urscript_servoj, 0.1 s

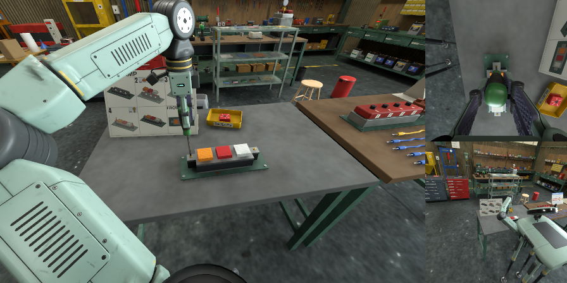R joints -58 118 70 94 59 106 -137, 680 23 223, -1 0 -100, 100 2 -1, 29. Torso joints 616. Base. Head -7 40. Camera 240 -10 495, 76 -9 -64, -11 -99 0
servoj([-1.0074, 2.0636, 1.2257, 1.6376, 1.0256, 1.8465, -2.3900])
rq_move(194)
set_torso([0.616])
set_base([0.000, 0.000, 0.0000])
set_head([-0.1146, 0.6997])

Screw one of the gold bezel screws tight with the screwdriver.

servoj([-1.0017, 2.0448, 1.2203, 1.6451, 1.0418, 1.8532, -2.3289])
rq_move(199)
